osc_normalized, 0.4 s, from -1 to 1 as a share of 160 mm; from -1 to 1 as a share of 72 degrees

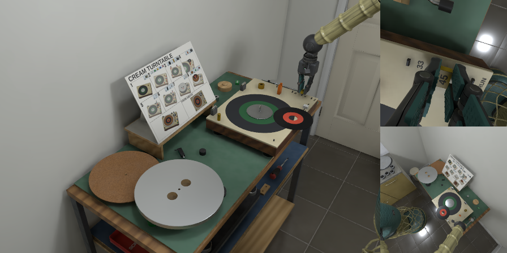R 760 -411 137, -1 0 -100, -98 -20 1, 17. Base. Camera -3 988 1042, 60 -52 -60, -66 -75 -1

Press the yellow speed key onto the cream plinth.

[0.010, 0.014, -0.028, -0.017, -0.003, 0.000, 1.00, 0.000, 0.000, 0.000]
